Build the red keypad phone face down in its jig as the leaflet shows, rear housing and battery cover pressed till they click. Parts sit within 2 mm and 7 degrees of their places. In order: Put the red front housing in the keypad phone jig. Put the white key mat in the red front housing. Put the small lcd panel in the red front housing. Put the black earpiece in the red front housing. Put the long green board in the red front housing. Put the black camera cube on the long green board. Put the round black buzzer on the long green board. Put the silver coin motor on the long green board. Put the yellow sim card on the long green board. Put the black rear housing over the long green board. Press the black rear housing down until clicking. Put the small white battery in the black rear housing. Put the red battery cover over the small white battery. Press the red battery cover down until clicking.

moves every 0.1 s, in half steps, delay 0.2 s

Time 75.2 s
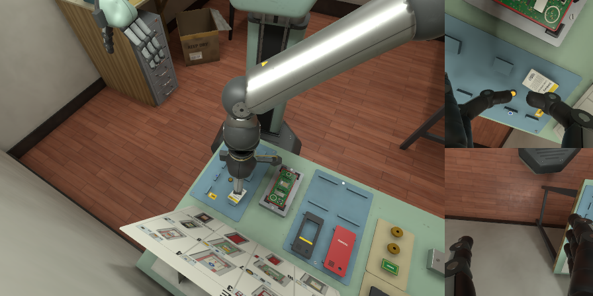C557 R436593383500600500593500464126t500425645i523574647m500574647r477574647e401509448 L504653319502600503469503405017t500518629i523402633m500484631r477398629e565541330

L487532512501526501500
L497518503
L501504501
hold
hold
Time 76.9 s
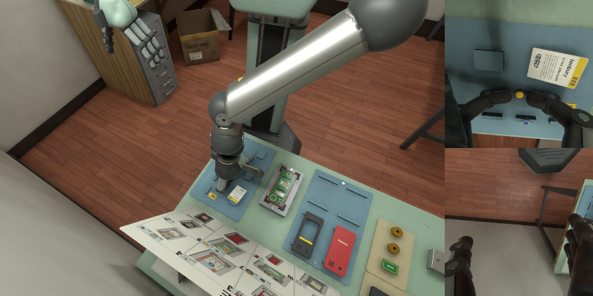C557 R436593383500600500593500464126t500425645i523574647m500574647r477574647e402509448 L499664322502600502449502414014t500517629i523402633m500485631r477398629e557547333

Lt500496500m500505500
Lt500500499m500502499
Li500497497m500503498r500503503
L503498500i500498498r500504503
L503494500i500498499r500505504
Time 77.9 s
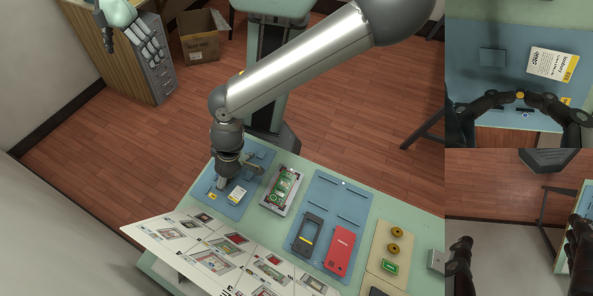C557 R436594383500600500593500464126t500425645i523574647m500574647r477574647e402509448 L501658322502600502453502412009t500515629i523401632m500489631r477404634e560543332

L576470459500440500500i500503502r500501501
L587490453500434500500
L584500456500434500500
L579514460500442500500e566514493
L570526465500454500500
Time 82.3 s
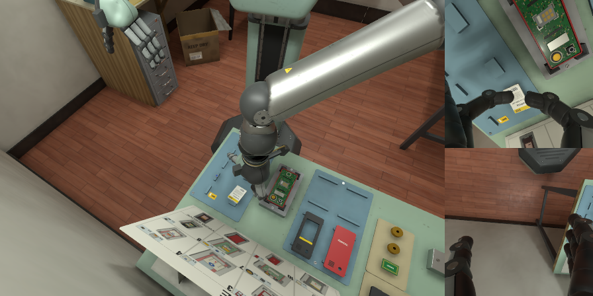C557 R436593383500600500593500464126t500425645i523574647m500574647r477574647e402509448 L508651315501600500540500408013t500516629i523400632m500486630r477397629e572544328

L415516543499488501500
L436522533499492501500
L466528519
L488524508500498500500
hold
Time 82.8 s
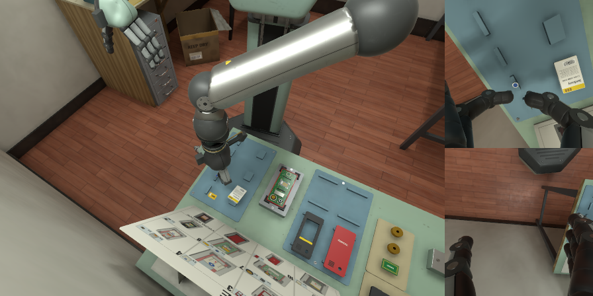C557 R435594383500600500593500464126t500425645i523574647m500574647r477574647e402509448 L489656325500600500548500412013t500516629i523400631m500486630r477397629e554551334

L501500501
hold
hold
L501510501499500501500
L504520502
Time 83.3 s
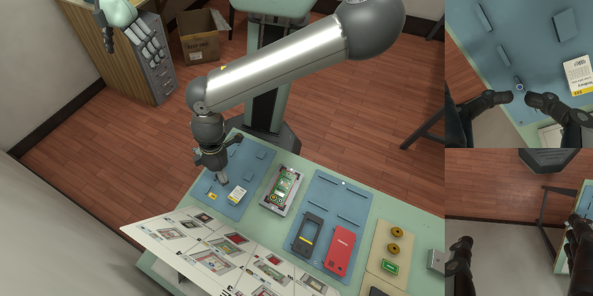C557 R436593383500600500593500464126t500425645i523574647m500574647r477574647e402509448 L488658325501600500549500413013t500516629i523400631m500486630r477397629e553552334

L504522502
L503516500
L501508501
hold
hold
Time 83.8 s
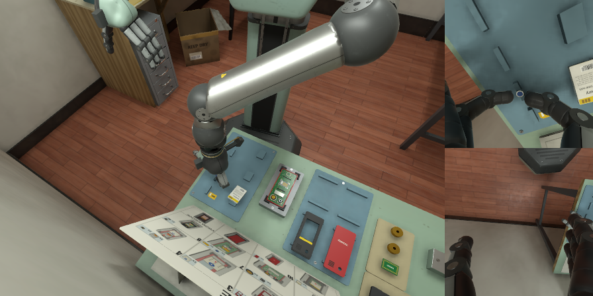C557 R436593383500600500593500464126t500425645i523574647m500574647r477574647e402509448 L488662325500600500549500413013t500516629i523400631m500486630r477397629e553555334

hold
hold
L503500500
L504498499
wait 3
Lt500497500i500497498m500503500
Lt500495500m500504500
Lm500504500
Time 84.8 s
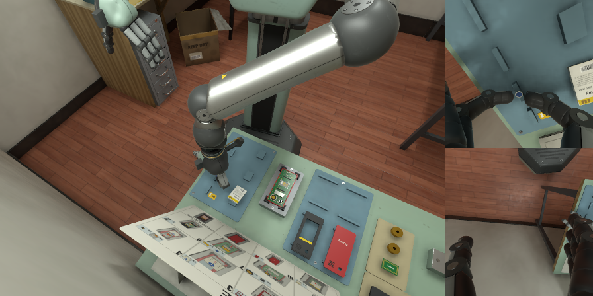C557 R436593383500600500593500464126t500425645i523574647m500574647r477574647e402509448 L489662325500600500549500413013t500516629i523400631m500486630r477397629e553555334

Lt500496500m500504500
Lt500496500m500504500
Lt500496500m500504500
Lt500500499i500501501m500502499r500501501
Li500504503r500503502
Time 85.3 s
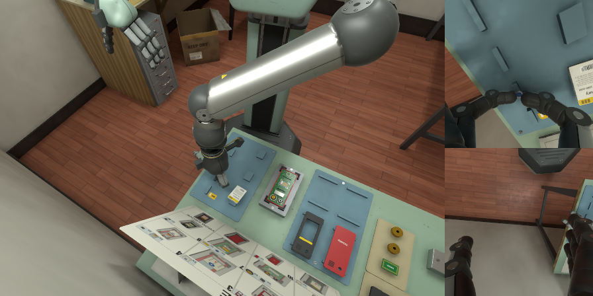C557 R436593383500600500593500464126t500425645i523574647m500574647r477574647e402509448 L489662325500600500549500413004t500511629i523397629m500490631r477397629e553555334

Li500505504r500503503
L503496503i500505504r500503503
L503490503t500498499i500504503m500502499r500505504
L503478500r500502502
L511464501499498499500
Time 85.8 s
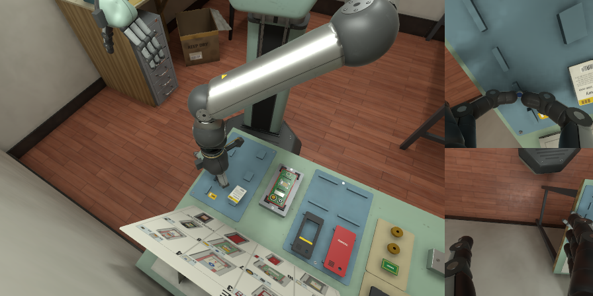C557 R436593383500600500593500464126t500425645i523574647m500574647r477574647e402509448 L489662325500600500549500413004t500512629i523402633m500490630r477400632e553554334

L523448501500492500500i500501501r500501501
Re500500497 L547448499500486500500r500500499e546464483
L575464498500480500500e569472479
L595480499500476500500e589484474
L601492499501472501500e596496482
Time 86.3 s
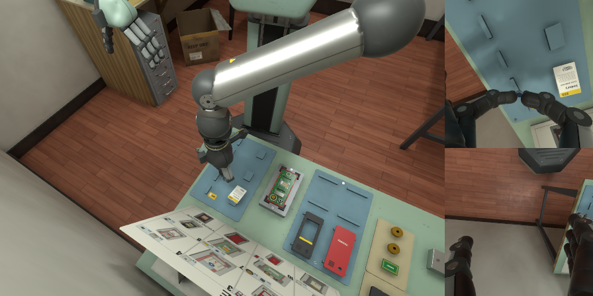C557 R436593383500600500593500464126t500425645i523574647m500574647r477574647e402509448 L496652325500600499555499417004t500512629i523404635m500490631r477403634e564547330

L601498499503470500500
L603500499501468499500
L598496499500470500500
L603504502501472499500
L592510499501476499500e580502506
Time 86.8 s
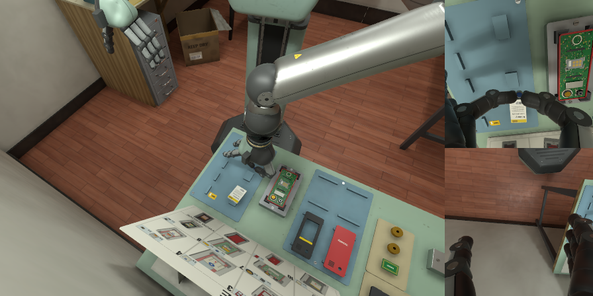C557 R436593383500600500593500463126t500425645i523574647m500574647r477574647e402510448 L522650324500600499576500435004t500512629i523405635m500490631r477406637e591546327

L581522498500480500500
L554528501500488500500
L531532502501494499500
L511522501
L504510502
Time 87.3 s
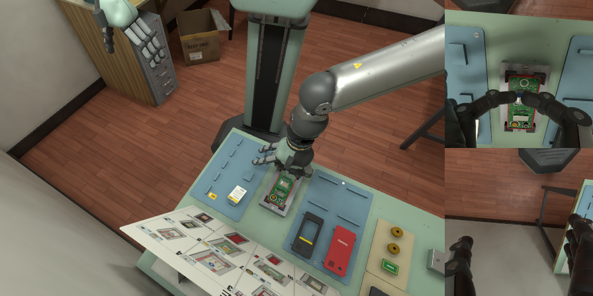C557 R436593383500600500593500464126t500425645i523574647m500574647r477574647e402509448 L543655324500600500586500449004t500512629i523405635m500490631r477406637e607549329

hold
hold
hold
hold
hold
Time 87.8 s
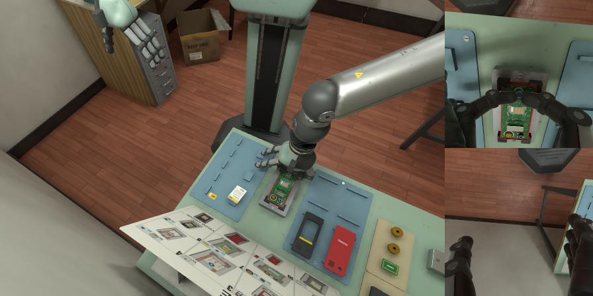C557 R436593383500600500593500464126t500425645i523574647m500574647r477574647e402509448 L543658324500600500586500449004t500512629i523405635m500490631r477406637e607550329

L499498501
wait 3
L501500501
L500504500
L500506500
L501504501499500499500
